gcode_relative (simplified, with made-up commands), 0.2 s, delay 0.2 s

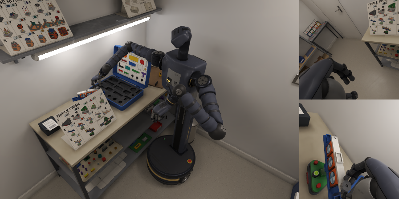R 475 -551 208, 0 -1 -100, 61 -79 1, 20, tips 15 29 124, 24 65 126, 7 64 125, -10 40 66, -21 39 59. L 437 202 389, -1 0 -100, -94 34 1, 21, tips 15 -29 125, 24 -65 125, 7 -65 125, -10 -41 66, -21 -39 60. Base. Camera 995 766 1192, -50 -58 -64, -77 64 2

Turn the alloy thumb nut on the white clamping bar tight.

T1 G91 G1 X-0.1 Y-0.4 Z-0.6 A-0.1 B0.1 C-13.3 S2.1
T1 M100 (thumb) 0.1 -4.4 2.4
T1 M100 (index) 0.2 1.8 1.2
T1 M100 (middle) -0.1 2.6 1.5
T1 M100 (ring) 0.0 0.0 -2.4
T1 M100 (little) 0.7 0.0 -1.4
T2 G91 G1 X0.0 Y0.0 Z0.0 A0.0 B0.0 C0.0 S21.5
